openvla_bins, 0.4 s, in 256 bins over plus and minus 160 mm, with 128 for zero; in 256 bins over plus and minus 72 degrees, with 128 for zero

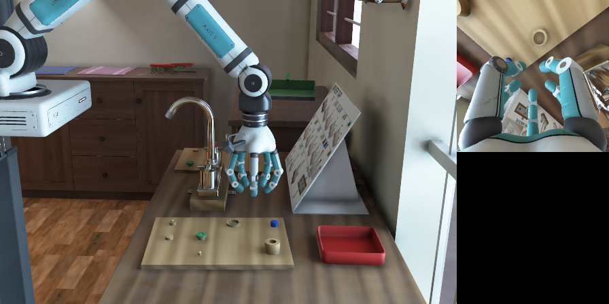R 60 79 1271, 0 96 30, 5 -30 95, 49, tips 0 -33 147, 31 -10 147, 19 26 147, -19 26 147, -31 -10 147. Base. Camera 1352, 0 -95 -30

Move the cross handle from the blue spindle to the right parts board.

78 82 162 128 128 128 77 128 128 128 128 128 128 128 128 128 128 128 128 128 128 128 128 128 128
